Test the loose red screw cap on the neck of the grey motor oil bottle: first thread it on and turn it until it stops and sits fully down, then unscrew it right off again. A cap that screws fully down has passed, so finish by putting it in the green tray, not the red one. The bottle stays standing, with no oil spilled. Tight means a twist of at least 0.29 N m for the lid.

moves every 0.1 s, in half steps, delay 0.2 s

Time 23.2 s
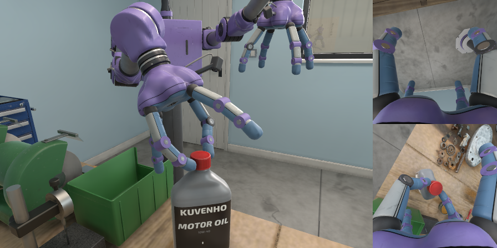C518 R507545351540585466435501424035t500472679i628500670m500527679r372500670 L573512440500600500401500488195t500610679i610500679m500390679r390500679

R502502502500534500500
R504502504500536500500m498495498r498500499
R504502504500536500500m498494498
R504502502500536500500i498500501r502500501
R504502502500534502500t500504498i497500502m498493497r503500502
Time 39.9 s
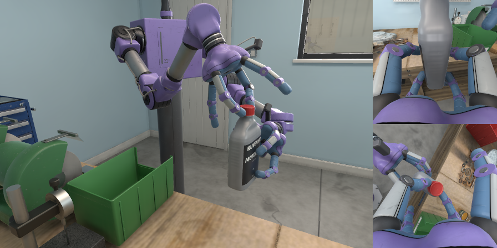C518 R542536404540585466435500424033t500474678i616500677m500527679r384500677 L546575408437516424439430537083t500552679i555500679m500449679r445500679

Li482501495m499519493r517499495
Lm497518494
Li485504495r512497496
Lr513496496
R500498500m502479489 Li486505495m496517494
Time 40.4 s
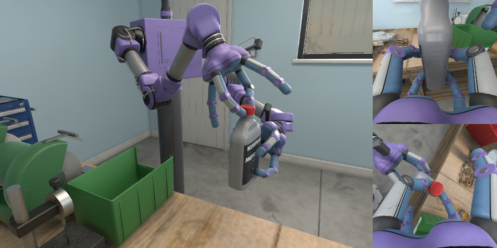C518 R542536404540585466435500424033t500474678i616500677m500527679r384500677 L546575408437516424439430537076t500549678i548498677m502453678r452502677

Rt499500500i499500500m502492496r501500500
Rt500473508i497500501m501523507r503500501
Rt500439506i495500501m500552507r504500501 Li486506496m496517494r513495496
Rt500431501m499571503r504500501 Li487508496
Rt500451496i497500501 Li487510496m496518494r514495496
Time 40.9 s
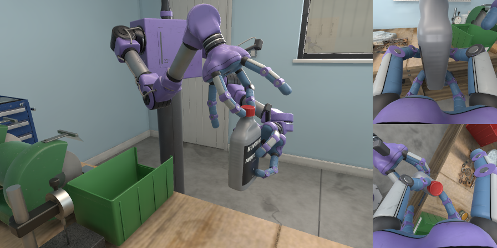C518 R542536404540585466435500424041t500468681i614500678m501529679r386500677 L546576408437516424439430537075t500548678i547497677m502454678r452502677

Rt500472493m500536493
Rt500486495m500520494r501500500
Rt500492497 Li487511496m495518494r514494496
R500502502500496502500t500505500i494500500m500499498r507500500
R502500502497484508500t500517500i488500500m500490499r513500500
